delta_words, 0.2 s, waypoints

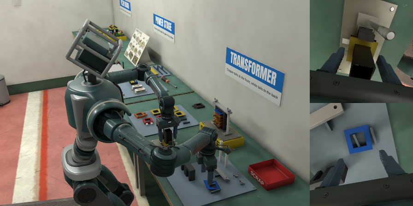R 194 900 1129, 0 100 0, 19 0 -98, 76. L 37 901 1454, 0 100 0, -94 0 -34, 71. Base. Camera 1776, -2 43 90, 100 4 0

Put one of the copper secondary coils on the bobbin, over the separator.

R up 1 tipaway 0 L up 39 tipaway 0 B500500500
